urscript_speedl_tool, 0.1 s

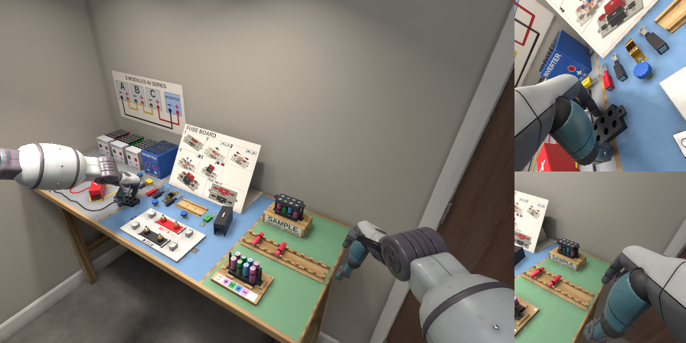R 248 552 521, -31 92 22, 39 -9 92, 56, tips 21 5 153, 21 110 155, 9 54 93. L -538 742 1004, -32 94 12, -33 1 -94, 37, tips 21 -19 153, 21 -98 154, 9 -54 93. Base. Camera 1622, 2 50 86, 100 -4 0

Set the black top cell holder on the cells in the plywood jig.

speedl(in_tool([0.000, 0.000, 0.000, 0.00, 0.00, 0.00]), a=5) # right
rq_move(135) # right
set_thumb([0.000, 0.000, 0.000]) # right
set_index([0.000, 0.000, 0.000]) # right
set_middle([0.000, 0.000, 0.000]) # right
speedl(in_tool([0.000, 0.000, 0.000, 0.00, 0.00, 0.00]), a=5) # left
rq_move(192) # left
set_thumb([0.000, 0.000, 0.000]) # left
set_index([0.000, 0.000, 0.000]) # left
set_middle([0.000, 0.000, 0.000]) # left
set_base([0.000, 0.000, 0.00])
